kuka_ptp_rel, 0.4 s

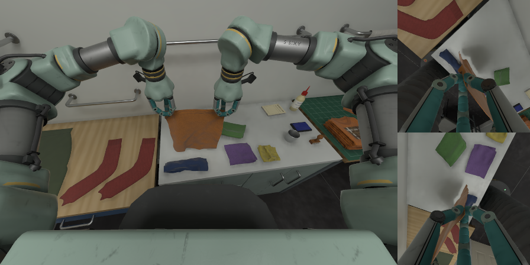R joints 102 28 -89 108 -121 113 45, 473 -93 746, 9 0 -100, -99 4 -9, 0, tips 0 -8 148, 5 4 147, -5 4 148. L joints 95 31 -79 108 137 -125 -61, 477 121 746, 8 -1 -100, 100 -3 8, 0, tips 0 7 148, 5 -6 148, -6 -5 148. Torso joints 466. Base. Head 0 52. Camera 102 0 1094, 62 0 -79, 0 -100 0

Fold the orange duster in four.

R: PTP_REL {A1 -0.03, A2 0.61, A3 0.04, A4 0.63, A5 -0.06, A6 0.08, A7 0.51}
R: GRIP(19.4)
L: PTP_REL {A1 -0.05, A2 -0.47, A3 -0.04, A4 -0.32, A5 -0.05, A6 0.00, A7 -0.30}
L: GRIP(20.7)
SET_base({forward 0.1, left -1.0, turn_left 0.65})
